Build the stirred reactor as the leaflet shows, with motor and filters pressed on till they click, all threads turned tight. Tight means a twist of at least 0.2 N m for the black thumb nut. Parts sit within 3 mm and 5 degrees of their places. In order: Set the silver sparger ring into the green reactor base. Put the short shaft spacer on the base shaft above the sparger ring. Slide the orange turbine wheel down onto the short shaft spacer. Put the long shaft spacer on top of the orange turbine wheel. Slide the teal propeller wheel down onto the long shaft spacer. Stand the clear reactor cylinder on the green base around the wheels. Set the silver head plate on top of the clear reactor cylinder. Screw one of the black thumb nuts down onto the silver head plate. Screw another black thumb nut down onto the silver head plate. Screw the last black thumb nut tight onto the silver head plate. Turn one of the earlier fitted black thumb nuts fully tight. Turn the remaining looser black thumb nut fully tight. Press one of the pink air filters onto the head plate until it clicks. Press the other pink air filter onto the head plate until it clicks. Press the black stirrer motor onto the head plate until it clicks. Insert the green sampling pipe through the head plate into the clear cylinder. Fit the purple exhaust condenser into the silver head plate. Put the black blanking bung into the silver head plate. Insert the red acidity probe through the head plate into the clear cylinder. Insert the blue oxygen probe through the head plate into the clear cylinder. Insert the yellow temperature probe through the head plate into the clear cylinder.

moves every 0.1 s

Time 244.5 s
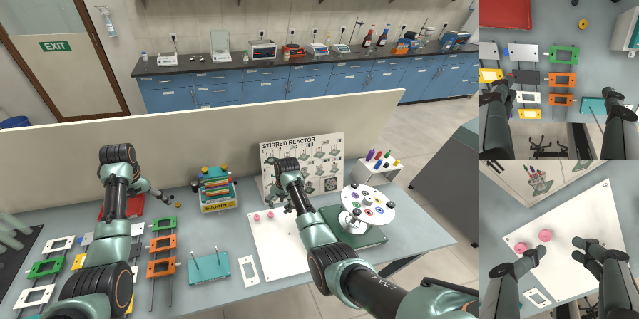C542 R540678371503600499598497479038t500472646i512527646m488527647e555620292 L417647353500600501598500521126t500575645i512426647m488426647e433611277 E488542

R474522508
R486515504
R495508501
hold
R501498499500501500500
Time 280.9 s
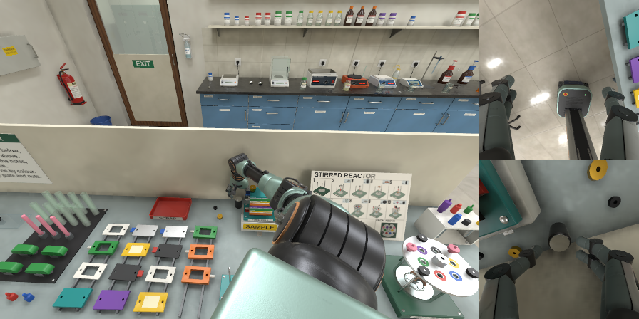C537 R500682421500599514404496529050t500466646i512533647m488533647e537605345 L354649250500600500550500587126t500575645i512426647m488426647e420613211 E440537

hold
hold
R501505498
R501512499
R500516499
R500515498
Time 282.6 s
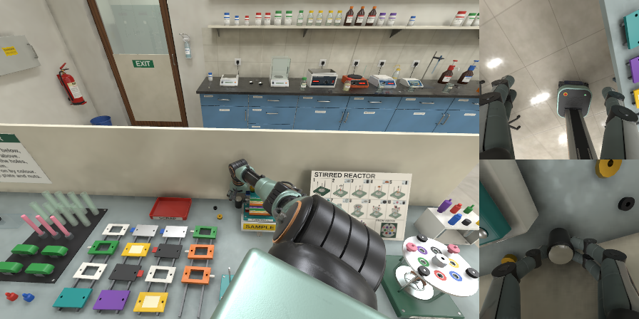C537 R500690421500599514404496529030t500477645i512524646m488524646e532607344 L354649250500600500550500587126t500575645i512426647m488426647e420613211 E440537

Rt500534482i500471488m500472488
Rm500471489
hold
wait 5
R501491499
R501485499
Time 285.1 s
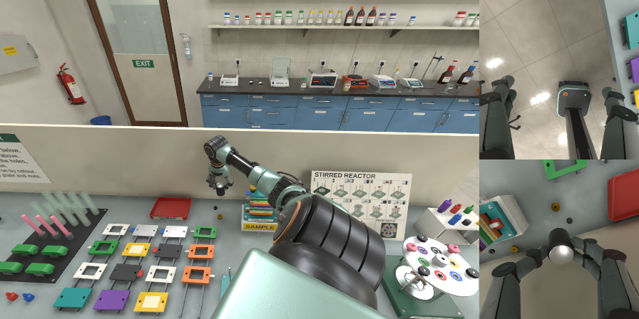C537 R479655411500599514404496529029t500477644i512524646m488524646e536604347 L354649250500600500550500587126t500575645i512426647m488426647e420613211 E440537

hold
hold
hold
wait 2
R501499498
hold
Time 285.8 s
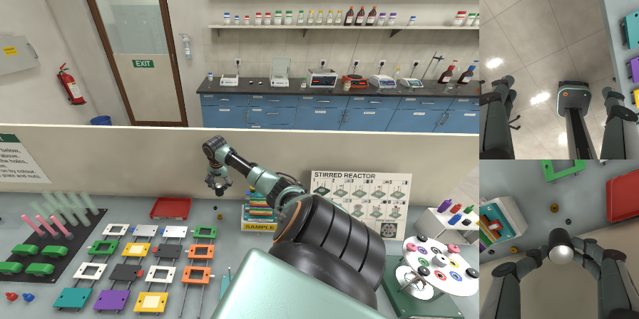C537 R478655410500599514404496529029t500477644i512524646m488524646e535604346 L354649250500600500550500587126t500575645i512426647m488426647e420613211 E440537

hold
hold
R500496498 L501497498
R500491498e497494500 L501492498e499492501
R501484499e497486500 L501485499e499484501
R501477499t500533484m500471488e498479500 L500478499e499478501
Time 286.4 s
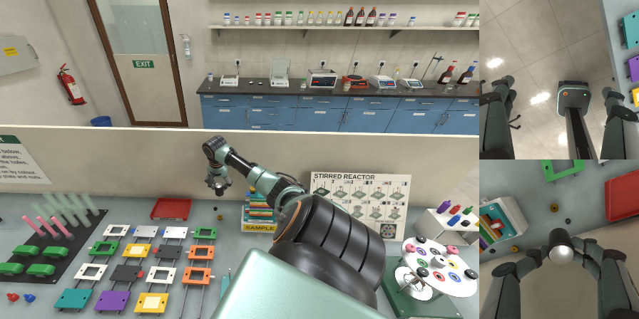C537 R478655410500599514404496529029t500477644i512524646m488524646e535604346 L354649250500600500550500587126t500575645i512426647m488426647e420613211 E440537

R501471498e498477501 L501473498e498475501
R501472498e498477501 L501473498e498476501
R501475498e498479500 L501476498e498477501
R501477498e497479500 L500478499e499477501
R500477498e497479500 L500478499e499477501
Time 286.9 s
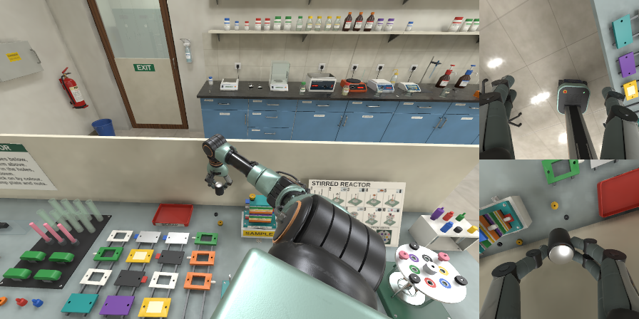C537 R478654410500599514404496529029t500477645i512524646m488524646e536603347 L354647250500600500550500587126t500575645i512426647m488426647e420613211 E440537

R500476498e497479500 L500477498e499476501
R501476498e497479500 L501477498e499477500
R501477498e497479500 L501479498e499478500
R501477498e497479500 L501479498e499477501
R501480498e496480499 L501482498e500478500
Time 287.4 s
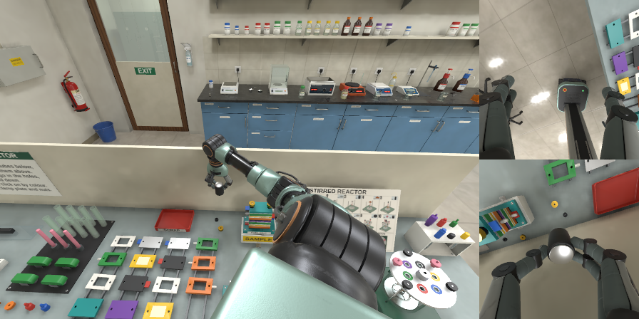C537 R478654410500599514404496529029t500477645i512524646m488524646e536603347 L354647250500600500550500587126t500575645i512426647m488426647e420613211 E440537

R501487499e496485498 L501488498e500482500
hold
R500498498
hold
hold
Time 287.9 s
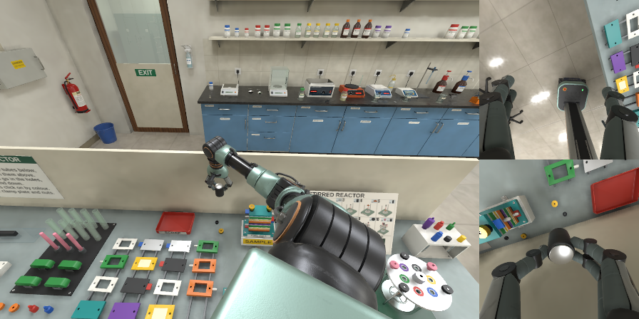C537 R478656410500599514404496529029t500477645i512524646m488524646e535604346 L354649250500600500550500587126t500575645i512426647m488426647e420613210 E440537

hold
hold
B497499500
B492497501
B487495501
L503497498 B483493502
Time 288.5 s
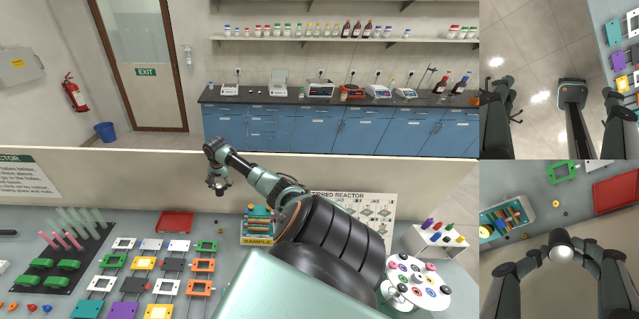C537 R479656410500599514404496529029t500477645i512524646m488524646e537604346 L355650250500600500550500587126t500575645i512426647m488426647e422613210 E440537

B478491502
B473490502
B469488502
B464487503
B461485504
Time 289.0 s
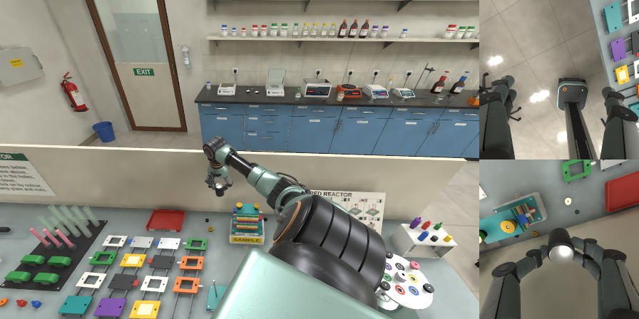C537 R479656410500599514404496529029t500477645i512524646m488524646e536604346 L355649250500600500550500587126t500575645i512426647m488426647e421613210 E440537

B458484503
B454482503
B450481504
B445479505
B443478505
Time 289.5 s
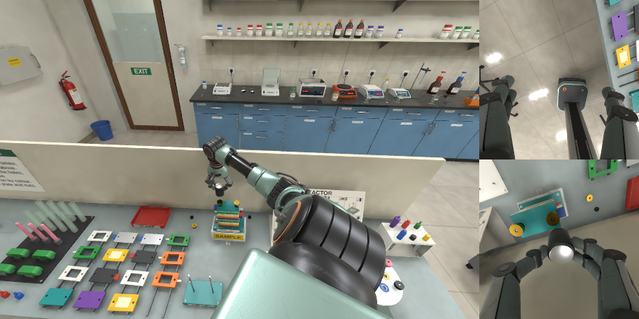C537 R478656410500599514404496529029t500477645i512524646m488524646e536604346 L355649250500600500550500587126t500575645i512426647m488426647e421613210 E440537

B440476505
B438476505
B435475506
B433474506
B433473506
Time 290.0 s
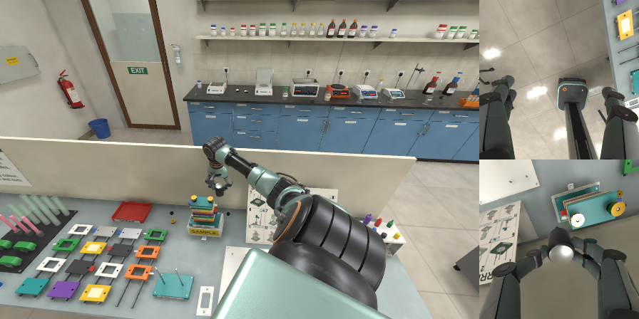C537 R478656410500599514404496529029t500477645i512524646m488524646e535604346 L354649250500600500550500587126t500575645i512426647m488426647e420613210 E440537

B430473505
B427472506
B427472506
B428472506
B426471506
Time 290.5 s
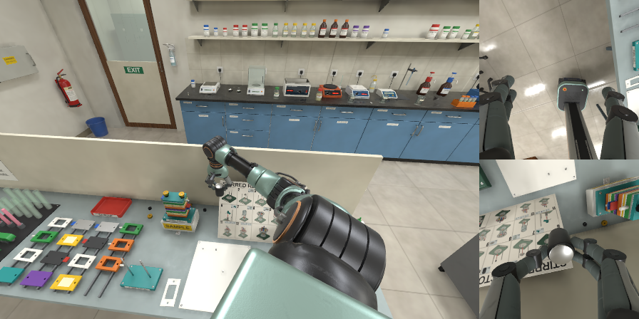C537 R478656410500599514404496529029t500477645i512524646m488524646e535604346 L354649250499600500550500587126t500575645i512426647m488426647e420613211 E440537

B426471506
B427471506
B427472506
B428472506
B428472506
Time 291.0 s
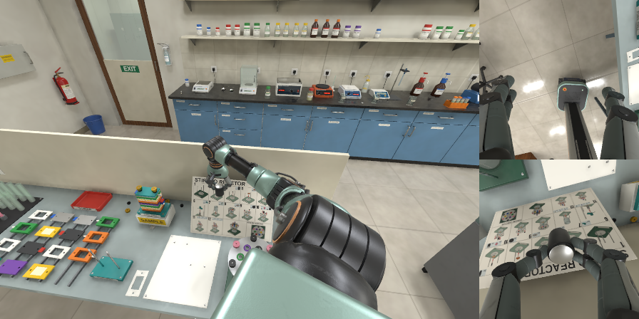C537 R478656410500599514404496529029t500477645i512524646m488524646e536604346 L354649250500600500550500587126t500575645i512426647m488426647e421613210 E440537

B432473506
B433474506
B435475505
B437476505
B440477505
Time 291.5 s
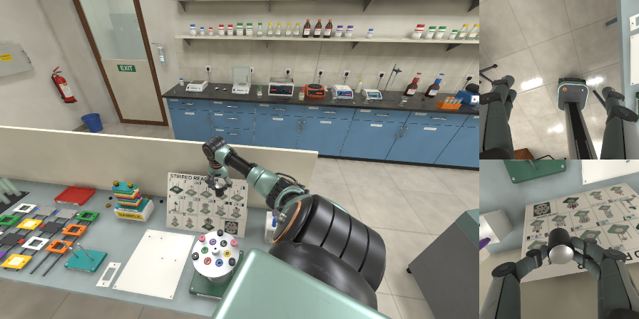C537 R478656410500599514404496529029t500477645i512524646m488524646e535604346 L354649250500600500550500587126t500575645i512426647m488426647e420613211 E440537

B442478505
B445478505
B448480504
B452481504
B457483504
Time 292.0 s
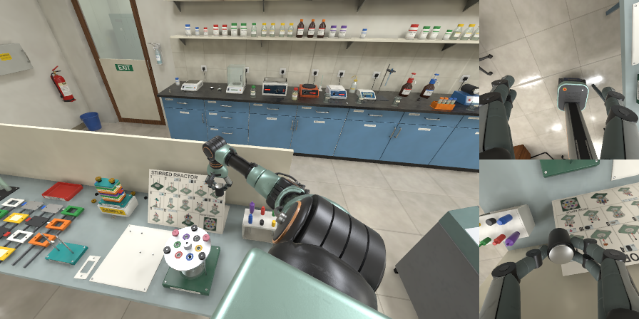C537 R478656410500599514404496529029t500477645i512524646m488524646e534604346 L354649250499600500550500587126t500575645i512426647m488426647e419613211 E440537

B461485504
B464487503
B468488502
B472489502
B476491502
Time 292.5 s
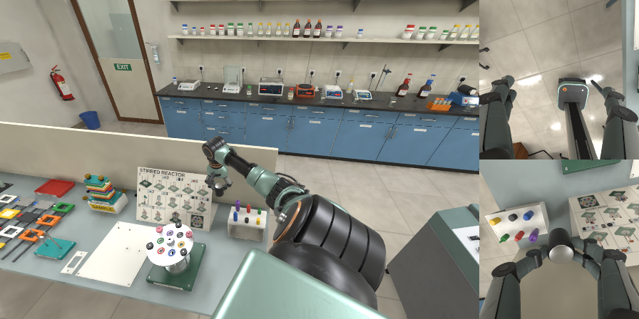C537 R478656410500599514404496529029t500477645i512524646m488524646e535604346 L354649250500600500550500587126t500575645i512426647m488426647e420613211 E440537

B481493502
B486495501
B491496501
Rt500532485i500470487m500470487
hold
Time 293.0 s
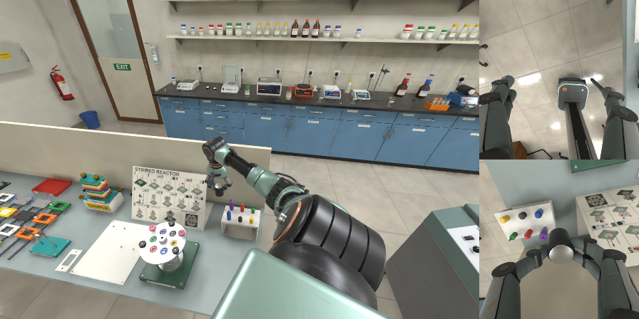C537 R477656410500599514404496529029t500477645i512524646m488524646e534604346 L354649251500600500550500587126t500575645i512426647m488426647e419613211 E440537

hold
hold
hold
hold
E505501
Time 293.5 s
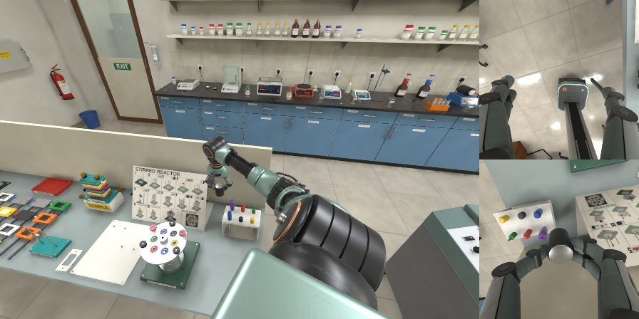C537 R478656410500599514404496529029t500477645i512524646m488524646e535604346 L354649250500600500550500587126t500575645i512426647m488426647e420613210 E440537

E524508
E555519
E586530
E603537
E599535
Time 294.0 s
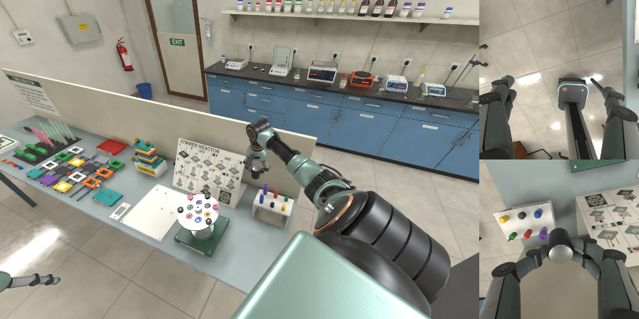C542 R530654410504599513417496555029t500477645i512524646m488524646e567602333 L366647292500600500572500569126t500575645i512426647m488426647e418611235 E456542

E573526
hold
hold
hold
hold
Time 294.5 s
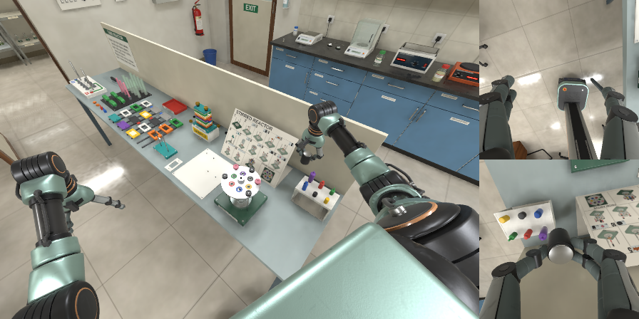C547 R574652398507599512433496574029t500477645i512524646m488524646e590600314 L386645325500600500587500549126t500575645i512426647m488426647e422609257 E471547

hold
hold
R498497498
R494495497
R487493496
R474496494500499500500
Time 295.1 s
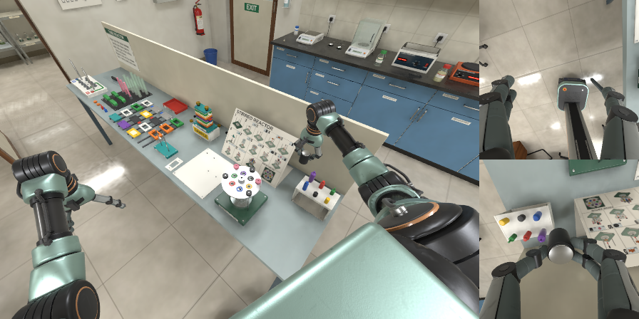C547 R570651398507599512433496574029t500477645i512524646m488524646e589601314 L386645325500600500587500549126t500575645i512426647m488426647e422609257 E471547

R460500491500498500500
R449504489500497500500
R445506488500497500500
R443507488500497500500
R444507488500497500500
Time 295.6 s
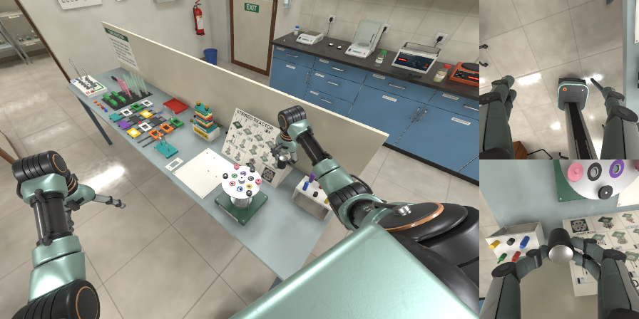C547 R544654393506599512430496571029t500477645i512524646m488524646e573611313 L386645325500600500587500549126t500575645i512426647m488426647e422609257 E471547

R443508488500497500500
R443507488501497500500
R443507488501497500500
R445507488500497501500
R447509489500498501500
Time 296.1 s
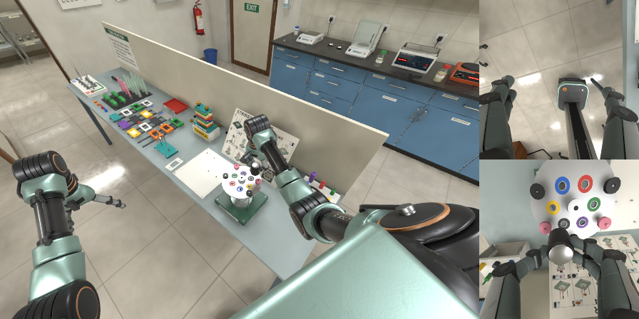C547 R515659387505599512426496567029t500477645i512524646m488523646e548618310 L386645325500600500587500549126t500575645i512426647m488426647e422609257 E471547

R454510490500498500500
R468510492
R484509496
R495506498
hold
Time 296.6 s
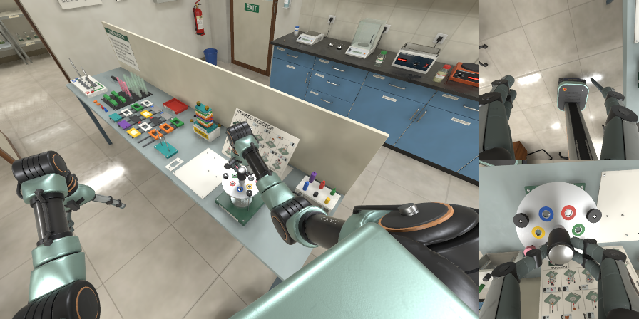C547 R504664385506599512425496566029t500477645i512524646m488523646e536618307 L386645325500600500587500549126t500575645i512426647m488426647e423609257 E471547

hold
hold
hold
hold
R500499499
R499501499501500500500
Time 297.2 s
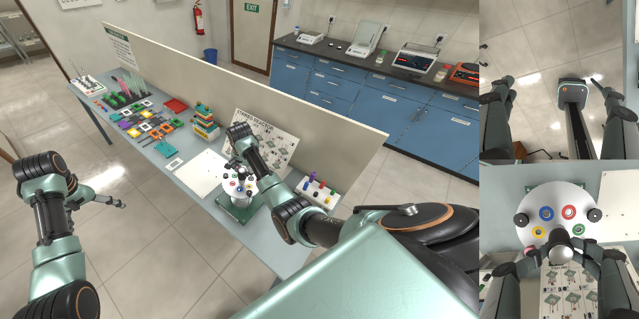C547 R504664385505599512425496566029t500477645i512524646m488523646e536618307 L386645325500600500587500549126t500575645i512426647m488426647e422609257 E471547

R499503499
R500504498
R500503498
R500504498
R500498499
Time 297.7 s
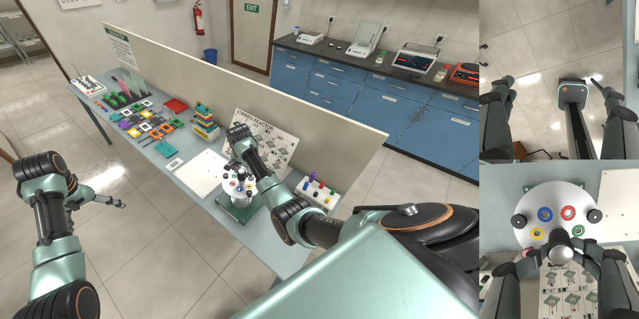C547 R503666386505599514425495566029t500477645i512524646m488524646e536618307 L386645325500600501587500549126t500575645i512426647m488426647e422609257 E471547

R501498499
hold
R501499499
hold
hold
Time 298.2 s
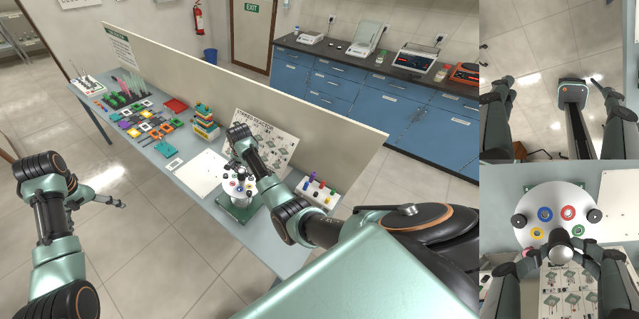C547 R503666386505599513425495566029t500477645i512524646m488523646e536618307 L386645325500600500587500549126t500575645i512426647m488426647e422609257 E471547

hold
R501500499500500499500
R501500500
hold
R499498500
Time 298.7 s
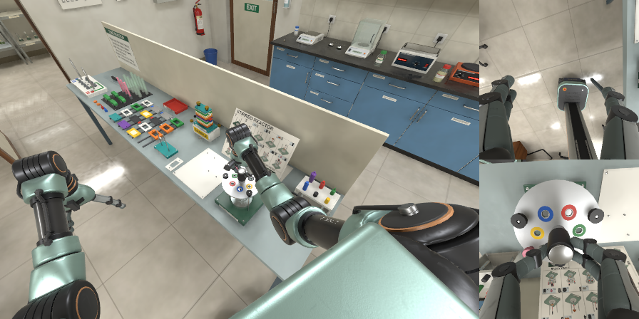C547 R503666386506599513425496566029t500477645i512524646m488523646e536618307 L386645325500600500587500549126t500575645i512426647m488426647e422609257 E471547

R499498499
R499498498
R499498498
R499498497
R500498497
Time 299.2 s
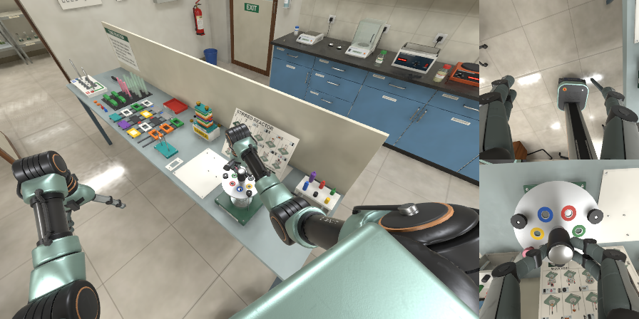C547 R503666385506599513425496566029t500477645i512523646m488523646e535618307 L386645325500600500587500549126t500575645i512426647m488426647e422609257 E471547

R501498498
R502499499
R502499499
R502499500
R501498500
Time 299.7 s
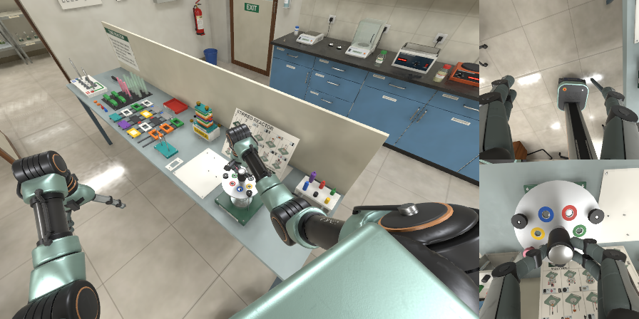C547 R503666385506599513425496566029t500477645i512523646m488523646e536618307 L386645325500600500587500549126t500575645i512426647m488426647e422609257 E471547

R500499500
R500500499
R500502498
R500502498
R500501498
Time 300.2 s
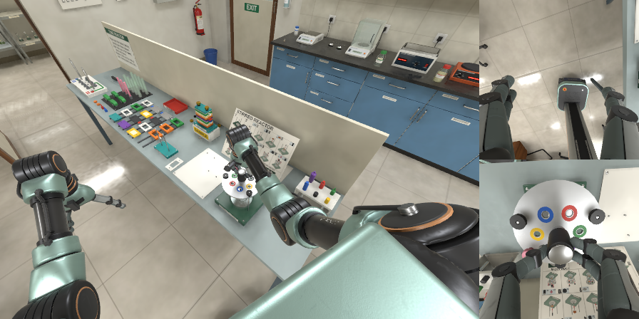C547 R503667386506599513425496566029t500477645i512523646m488523646e536618307 L386645325500600500587500549126t500575645i512426647m488426647e422609257 E471547

hold
R500499499
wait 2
R500500498
R500502498
R500504498
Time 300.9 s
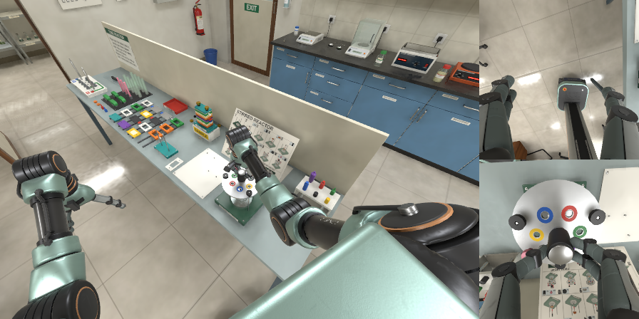C547 R503668386506599513425496566029t500477645i512523646m488523646e536618307 L386645325500600501587500549126t500575645i512426647m488426647e422609257 E471547

R500506499
R500508499
R500510499
R500512498
R500514498t500535482i500473490m500473490
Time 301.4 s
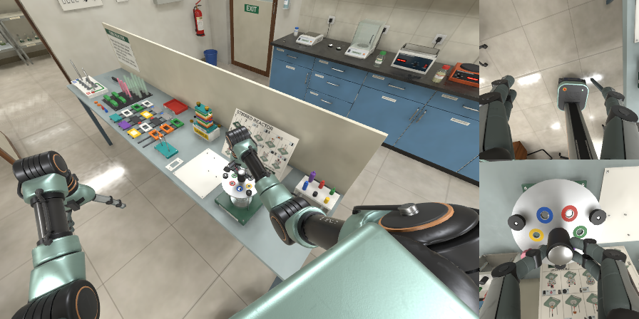C547 R503668387506599514425495566029t500476645i512523645m488523646e535618309 L386645326500600501587500549126t500575645i512426647m488426647e422609258 E471547

R500516499
R500517499
R500518499
R500501502500500500500 L500501503
hold
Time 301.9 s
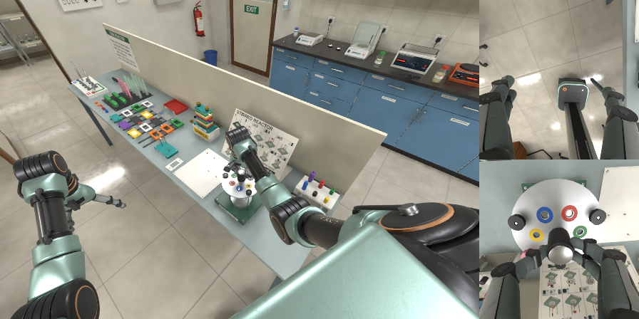C547 R503668387506599514425495566029t500476644i512523646m488523646e535618309 L385646326500600501587500549126t500575645i512426647m488426647e422609259 E471547

hold
hold
hold
R500502502500500500500
hold
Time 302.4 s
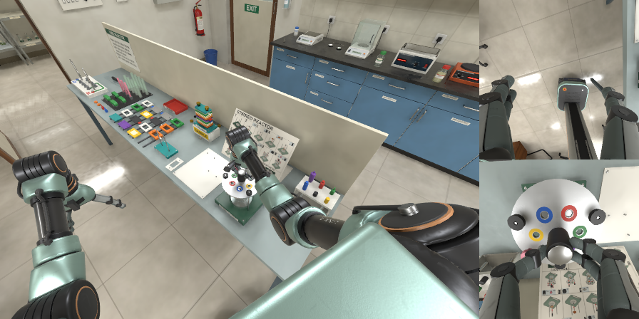C547 R503668387507599514425496566029t500476645i512522646m488522646e535618308 L386645325500600501587500549126t500575645i512426647m488426647e422609258 E471547

R500502502499500500500
Rt500523491i500483494m500483494
Rt500504499i500497499m500497499
Rt500499500i500501500m500501500
R500502501t500498500i500503500m500503500
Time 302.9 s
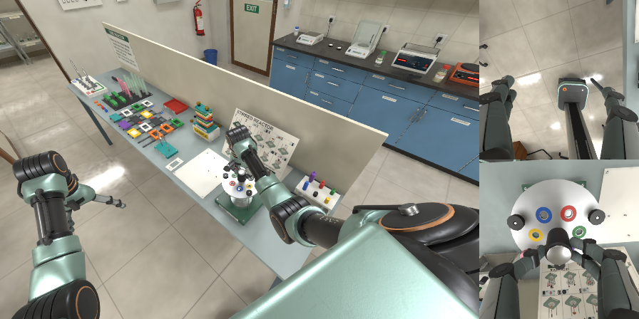C547 R503668387506599513425496566033t500472645i512523646m488523646e535618308 L386646325500600501587500549126t500575645i512426647m488426647e422609258 E471547

Rt500498499i500504500m500504500
Rt500496500i500507500m500508500
Rt500494500i500508500m500508500
Rt500494501i500506501
Rt500497501
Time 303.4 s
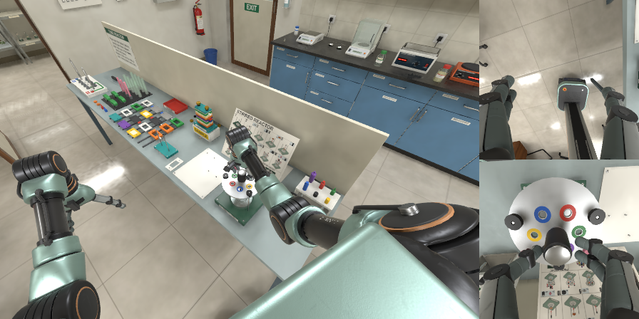C547 R503669386506599513425496566049t500465645i512532646m488532646e535618307 L386645325500600500587500549126t500575645i512426647m488426647e422609257 E471547

Rm500502501
Rt500501500
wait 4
R501499499
hold
hold
R501493498
R503487497500499500500t500504500i500496500m500495500
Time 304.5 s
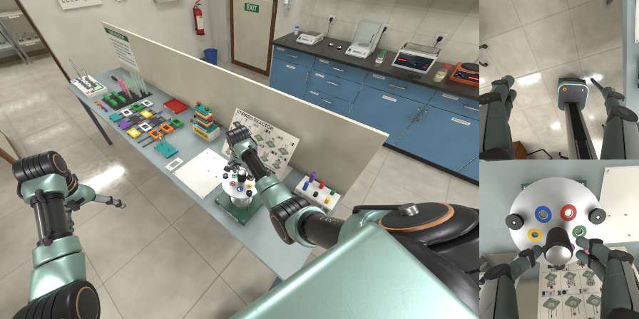C547 R503668386507599513425496566050t500466645i512533647m488533647e535618307 L386646325500600500587500549126t500575645i512426647m488426647e422609257 E471547

R510479496500496500500t500512500i500488500m500487500
R520476495499491501500t500512500i500488500
R537483495499483501500t500503499i500498499m500498499
R551496495498476501500t500505498i500493498m500496498
R557504495498473501500t500507498i500493498m500494498
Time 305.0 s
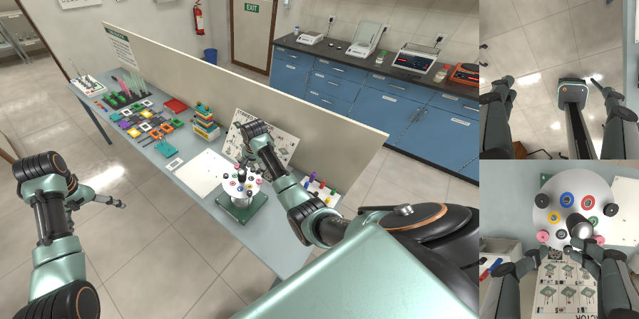C547 R517661385502599513412496547031t500476645i512524646m488524646e551620307 L386646325500600501587500549126t500575645i512426647m488426647e423610257 E471547

R557506496498472501500t500502501i500498501m500497501
R555507496498473501500t500500501i500500501m500500501
R554506496498473501500t500513495i500490497m500490497
R554507496498473501500t500500501i500498500m500499500
R555508495498473500500t500508498i500493498m500493498
